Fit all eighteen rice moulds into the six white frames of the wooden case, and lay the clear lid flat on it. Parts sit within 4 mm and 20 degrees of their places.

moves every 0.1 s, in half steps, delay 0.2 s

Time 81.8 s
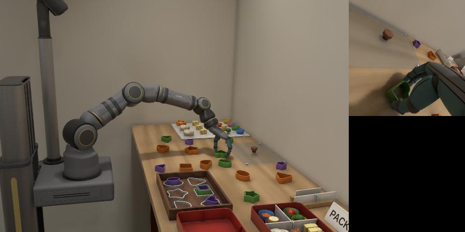C514 R554632627500600500577500436043t513511605i518567606m503566606e459568618

Rt500507499i500498499m500497500
Rt501509499i500498499
Ri500496499
R500492498m500497500
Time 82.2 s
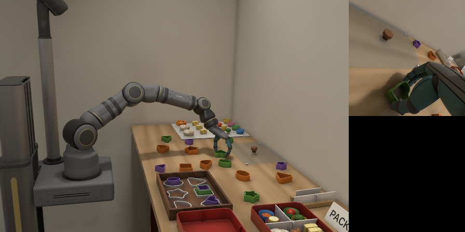C514 R554632627500600500577500436042t513511604i518565606m503565605e459568618

R500482498t500506500
R500462498
R500440498
R502424498
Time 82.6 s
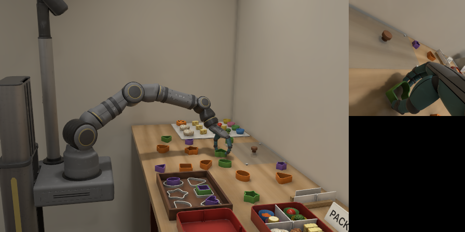C514 R554630627500600500577500436041t513511604i518565605m503565606e459568617

R500420498
R500432500
R500450500
R500470498
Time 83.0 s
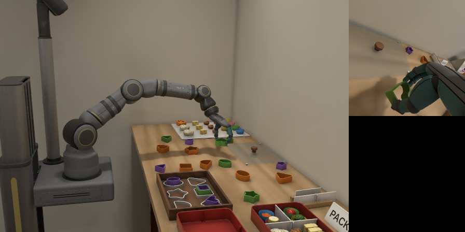C514 R554615627500600500577500436041t513511605i518565605m503565606e458565615

R500484498
R500494498
hold
hold
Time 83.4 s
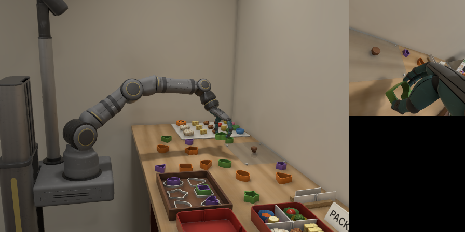C514 R554611627500600500577500436041t513511605i518565605m503565606e458564614

B499496500
B495485498
B490470497
B486456495
B484449495
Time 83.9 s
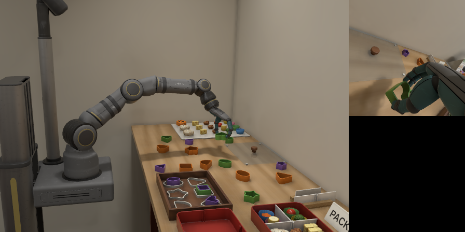C514 R554612625500600499577500436041t513511605i518565605m503565606e458564612

B483448495
B485454495
B489466496
B494482498
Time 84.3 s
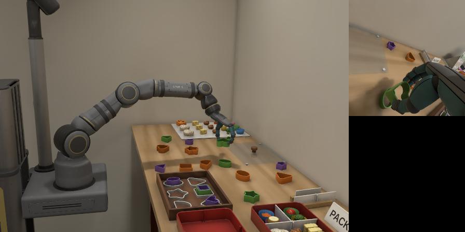C514 R553611600500600500576500435041t513511605i518565605m503565606e456564590

hold
hold
hold
Rm501497499
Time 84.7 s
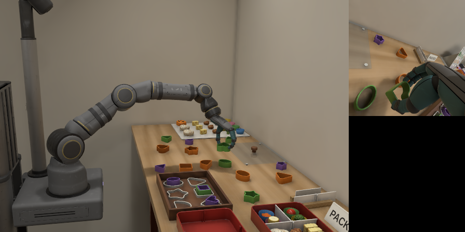C514 R551611590500600500575500434041t513511605i518565605m503565606e455564580

hold
hold
hold
R498496492500496500500
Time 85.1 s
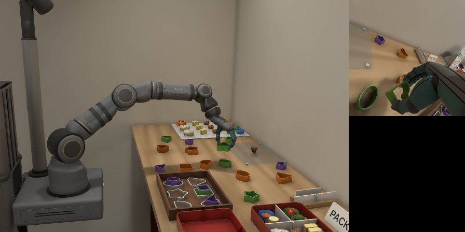C514 R551611590500600500575500434041t513511605i518565605m504565605e455564580

R496496484500490500500
R494494472500482500500
R490496462500474500500
R489496450500466500500
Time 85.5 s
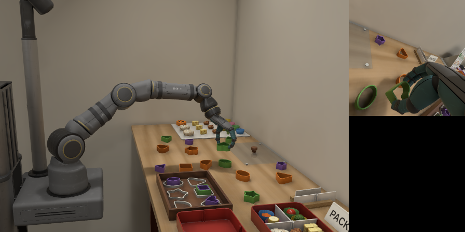C514 R551611589500600500577500436041t513511605i518565605m504565605e454563580

R485498442500460500500
R483498438500456500500
R483500436500456500500
R485498436500456500500
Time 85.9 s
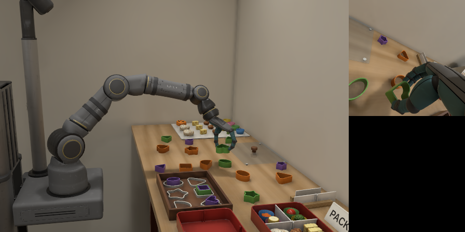C514 R549611581500600500588500453041t513511605i518565605m504565605e449553574

R485498436502456500500
R485498434500454500500
R483500434500454502500
R485500434500454502500
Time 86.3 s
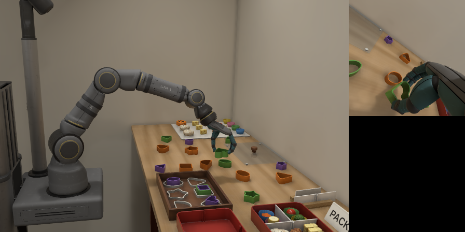C514 R546611568500600500599500483041t513511605i518565605m504565605e443545560

R485498436500456500500
R485498436500456500500
R485498436500454500500
R485500436500454500500
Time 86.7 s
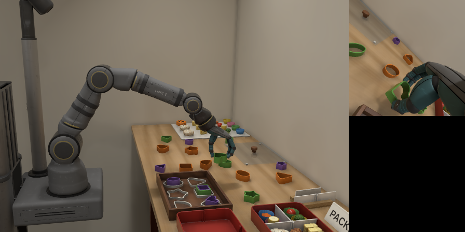C514 R542611556500600500599500511041t513511605i518565605m504565605e441543550

R485500436500454500500
R483500436500454500500
R485500436500454500500
R485500434500454500500
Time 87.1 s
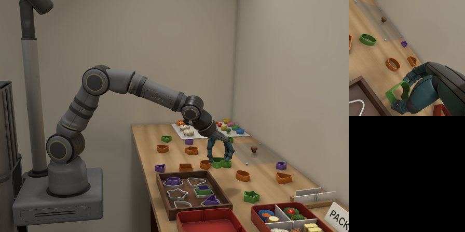C514 R539611544500600500592500539041t513511605i518565605m504565605e442544541

R485500436500454500500
R485500436500454500500t501507499
R485500436500456502500
R485500436500456502500
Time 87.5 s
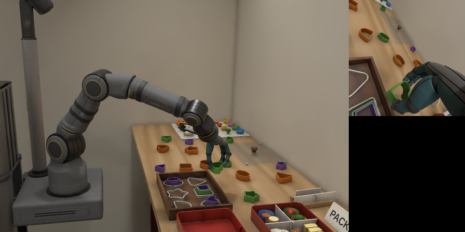C514 R537611534500600500579500562041t513511605i518565605m504565605e444547534

R483502436500456500500
R483510436500456500500
R485518438500456500500
R489536450500464500500
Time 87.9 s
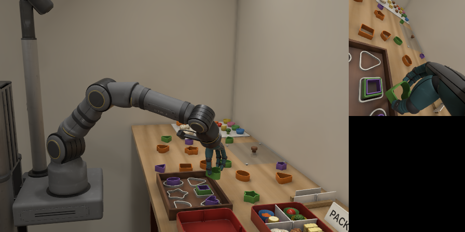C514 R533611522500600500558500581041t513511604i518565605m504565605e448553526

R490552462498474500500
R494550480498484502500
R498538490
R500520498500498500500
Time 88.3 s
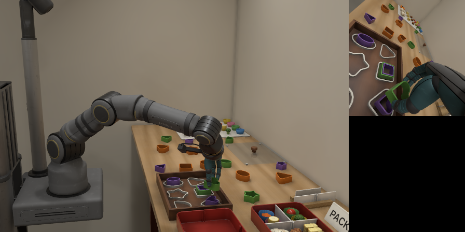C514 R531616512500600500537500593041t513511604i518565605m504565605e453562520

hold
hold
hold
R500500500
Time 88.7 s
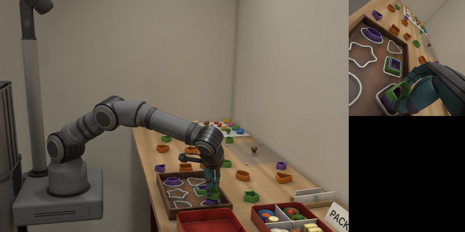C514 R530622511500600500534500594041t513511604i518565605m504565605e455564519

hold
R500502502
hold
hold
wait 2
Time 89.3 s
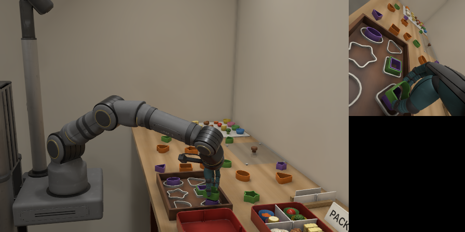C514 R530622511500600500534500594041t513511604i518565605m504565605e454564519

R500504502498498496500
R502508502496494492500
R502508502496496492500
R502508500498498494500
R500510500500500498500
R500512500
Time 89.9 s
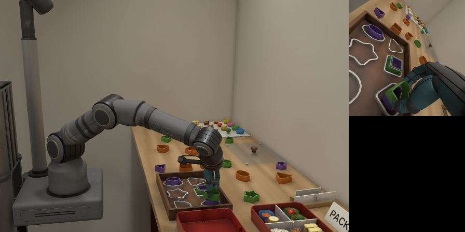C514 R531623512504600498532501595041t513511604i518565605m504565605e454563519

R500514500
R500512500
R500512500
R500512500500502500500
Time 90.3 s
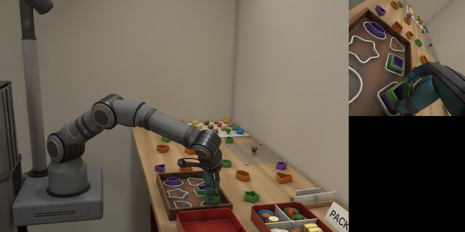C514 R531626512505600498532500595041t513511604i518565605m504565605e454563519

R500512500
R500512500
R500512500
R500510500
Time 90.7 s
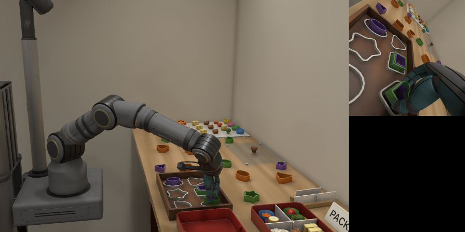C514 R531628512505600498533500594041t513511604i518565605m504565605e454564518

R500506500
hold
hold
Rt500505500i500497500
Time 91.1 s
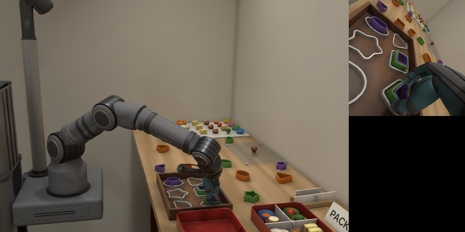C514 R531630512504600498533500594041t513511604i518565605m504565605e454564518

Rt500502500i500499500m500499500
Rt500499500i500501500m500501500
Rt500499500m500502500
Rt500498500i500502500m500502500
Rt500498500i500503500m500503500
Rt500498500
Rt500499500i500502500m500503500
R500498502t499500500
R500488502m500501500
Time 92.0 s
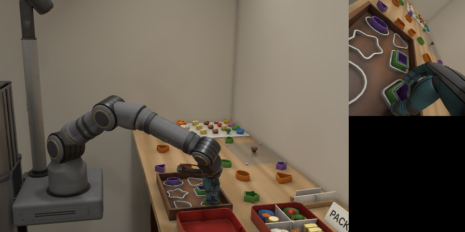C514 R531630512504600498533500594049t513508604i518569605m504570605e454564518

R500474502
R502452504t500501500
R504436514500502500500
R511430542500506500500
R517434570500510502500
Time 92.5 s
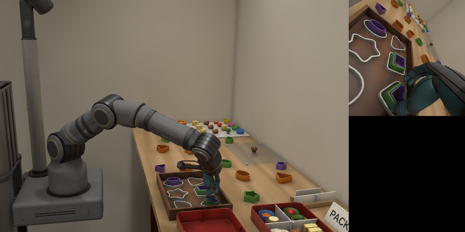C514 R531625512504600498533500594049t513508604i518569605m504570605e453563519

R525454596500512502500
R527474608502514502500
R529490614502514502500
R529496614502516502500
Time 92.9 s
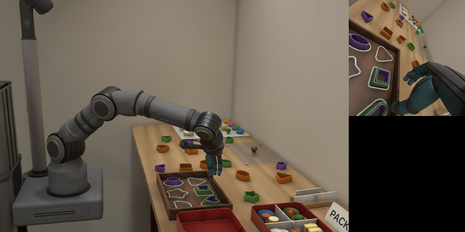C514 R534614523504600498538501593048t513509604i518569605m504570605e452557525

R529500614502516500500
R529500614502516500500
R529500614502514500500
R529498614500514502500
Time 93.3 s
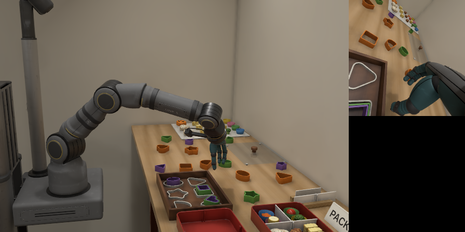C514 R539613544502600498547500588048t513509604i518569605m504570605e452554533

R529500614500516502500
R529500614502516500500
R529500614502516500500
R529502612502514500500
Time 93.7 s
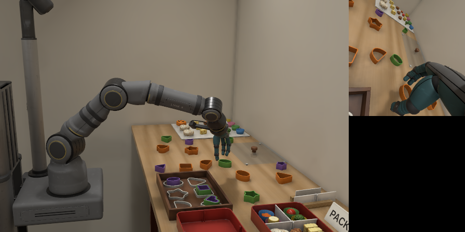C514 R545613565501600498555501584048t513509604i518569605m504570605e455554541

R529512612502514500500
R527524606502514500500
R521540584502512500500
R515550556500508500500
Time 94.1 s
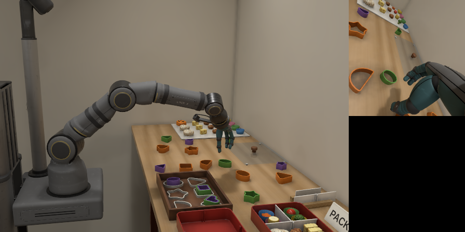C514 R550613586500600499563500578048t513509604i518569605m504570605e459558551

R508546528
R504534512
R500518502
hold
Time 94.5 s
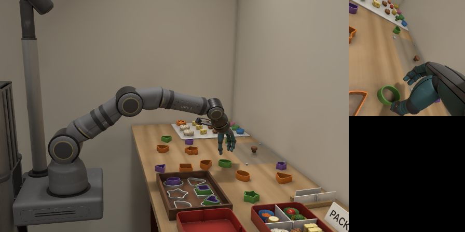C514 R553622599500600500567500574048t513509604i518569605m504570605e463563557

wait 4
R500498498
hold
hold
R500508498
R500518498
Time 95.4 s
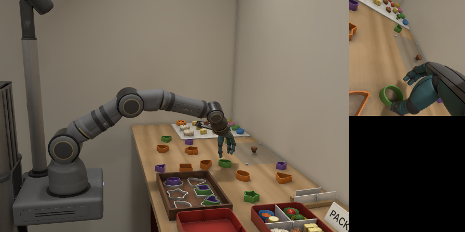C514 R554624599500600500567500574048t513509604i518569605m504570605e464564557

R500530498
R500534498
R500532498502502500500
R500522500
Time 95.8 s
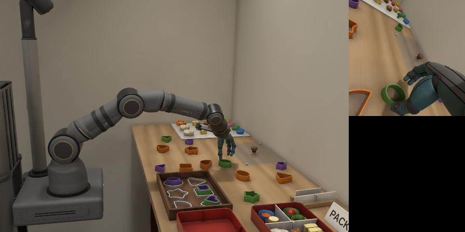C514 R554628599500600500567500574048t513509604i518569605m504570605e464565557

R500512500
hold
hold
hold
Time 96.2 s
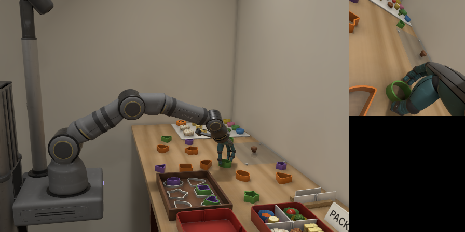C514 R554632599500600500568500573048t513509604i518569605m504570605e465566557

Rt500505500i500495500m500495500
hold
Rt500505500i500495500m500495500
Rt500504500i500495500m500495500
Rt500504500i500495500m500495500
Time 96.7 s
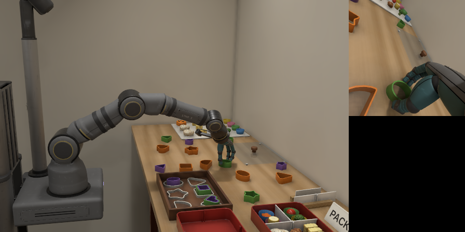C514 R554632599500600500568500573039t513513605i518565605m504565605e465566557

Rt500504500i500495500m500495500
Rt500501500i500499500m500499500
Rt500506499i499498499m500499499
Rt500507499i499497499
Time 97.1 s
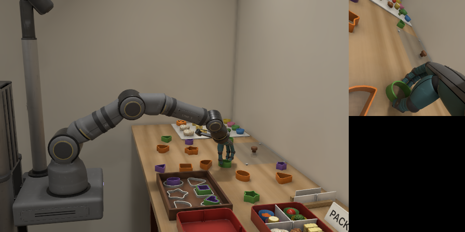C514 R554632599500600500568500573035t513514605i518561606m504562606e465566557

Rt500508499i500496499m500497499
R498494498t500507499
R498482498
R498462496
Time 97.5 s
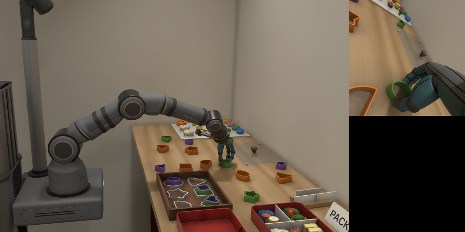C514 R554632599500600500568500573034t513515605i518561605m504562605e465566557

R498440496500498500500
R482428482500492500500
R458428459500484500500
R437442435500478500500
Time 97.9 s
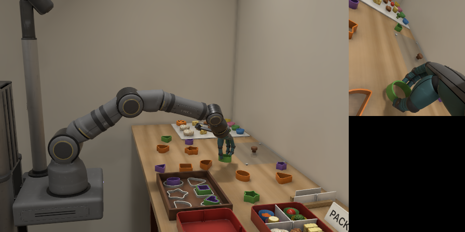C514 R553624599500600500567500574034t513515604i518561605m504562605e464564557

R423462419500472502500
R415482413500468502500
R413494411500468502500
R413498413500468500500
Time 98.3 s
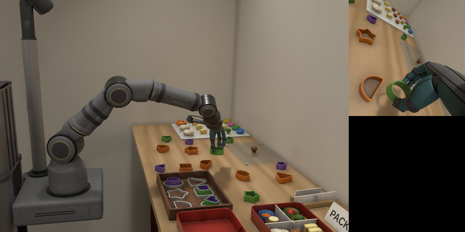C514 R539614585500600500554500584034t513515604i518561605m504562605e453551547

R413500413500468502500
R411500413500466502500
R411502411500466502500
R413504411500468502500
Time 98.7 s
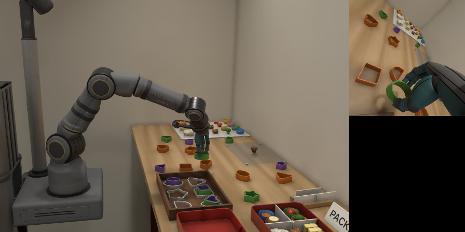C514 R523614569500600500536500593034t513515604i518561605m504562605e442544540

R413508411500468502500
R423516419500470502500
R435526435500474502500
R457532455498482502500
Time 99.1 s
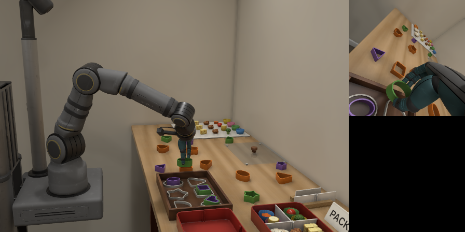C514 R509615555501600500519500598034t513515604i518561605m504562605e435541538

R474532474
R490524488
hold
R500504498500500500500
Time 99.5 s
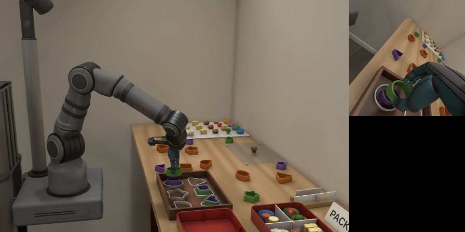C514 R501620548500600500509500600034t513515604i518561605m504562605e433541536

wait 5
R502500500
hold
hold
R502500500
hold
hold
R500500500500498500500
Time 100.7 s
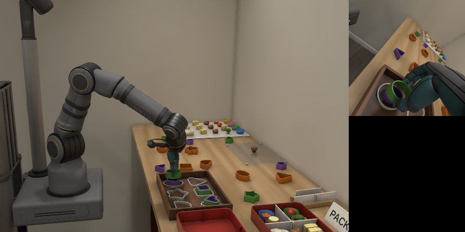C514 R501622547500600500509500600034t513515604i518561605m504562605e433541536

R500502502500492500500
R500506502500486500500
R500510502
R500512502
R500512502
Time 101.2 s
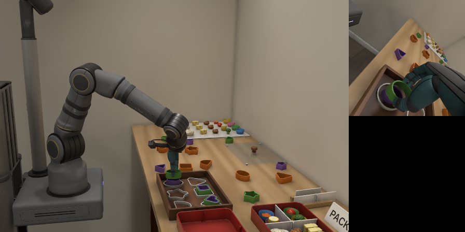C514 R501622548500600500504500600034t513515604i518561605m504562605e434541535

R500512500
R502512498
R502512498500502500500
R500512500
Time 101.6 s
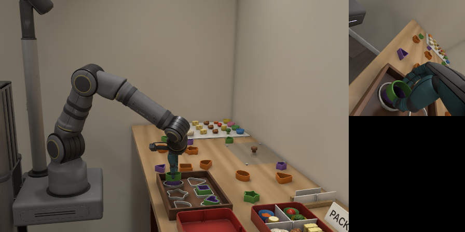C514 R501625548500600500502500600034t513515604i518561605m504562605e436542534

R500512500500504500500
R500512500
R502512498
R500512500
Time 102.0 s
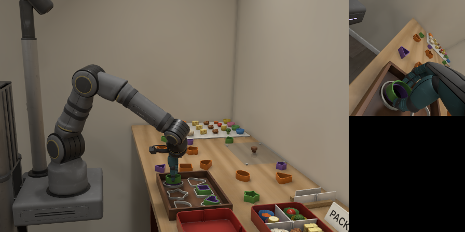C514 R501627548500600500504500600034t513515604i518561605m504562605e436543534

R500510500
R500506500
hold
hold
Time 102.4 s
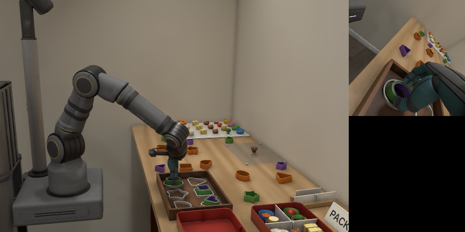C514 R501629548500600500504500600034t513515604i518561605m504562605e437543534

hold
Rt500503500i500498500m500499500
Rt500499500i500499500m500499500
Ri500501500m500501500
Rt500499500i500502500m500502500
Rt500498500i500503500m500503500
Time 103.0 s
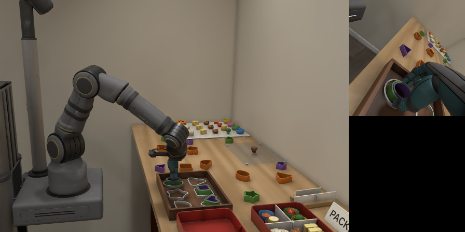C514 R501629548500600500504500600036t513514605i518561605m504563605e437543534

Rm500503500
Ri500503500
hold
R502494500
R502482500
R500464504
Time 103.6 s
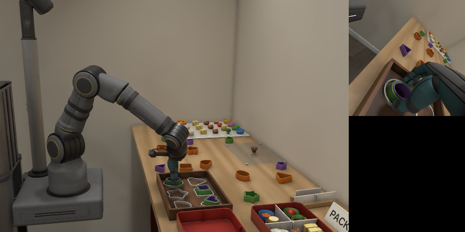C514 R501629548500600500504500600042t513512605i518566605m504566605e437543534

R498446514
R496442538500504500500
R493448570500508500500
R489464598500510500500
